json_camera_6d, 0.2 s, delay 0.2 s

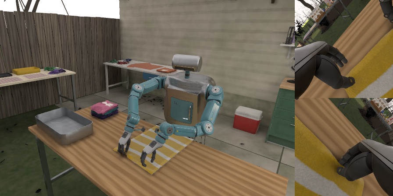R -145 353 1242, 0 93 37, -61 29 -73, 2, tips 16 40 122, 21 58 124, 4 58 124. L 4 371 1101, -8 95 30, 79 -12 60, 41, tips 15 -19 124, 21 -75 125, 4 -75 125. Base. Camera 1576, 2 -94 -34
{"right": {"position": [-0.145, 0.353, 1.242], "rotation": [0.790, 0.227, -0.569, -0.613, 0.292, -0.735], "gripper": 0.002, "thumb": [0.016, 0.040, 0.122], "index": [0.021, 0.058, 0.124], "middle": [0.004, 0.058, 0.124]}, "left": {"position": [0.004, 0.371, 1.101], "rotation": [-0.609, -0.287, 0.739, 0.788, -0.120, 0.603], "gripper": 0.041, "thumb": [0.015, -0.019, 0.124], "index": [0.021, -0.075, 0.125], "middle": [0.004, -0.075, 0.125]}, "base": [0.000, 0.000, 0.000]}

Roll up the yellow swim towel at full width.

{"right": {"position": [-0.145, 0.353, 1.242], "rotation": [0.790, 0.226, -0.569, -0.613, 0.292, -0.735], "gripper": 0.000, "thumb": [0.017, 0.048, 0.119], "index": [0.021, 0.053, 0.122], "middle": [0.004, 0.056, 0.123]}, "left": {"position": [-0.017, 0.370, 1.128], "rotation": [-0.734, -0.251, 0.631, 0.679, -0.244, 0.692], "gripper": 0.041, "thumb": [0.015, -0.018, 0.124], "index": [0.021, -0.075, 0.125], "middle": [0.004, -0.075, 0.125]}, "base": [0.000, 0.000, 0.000]}
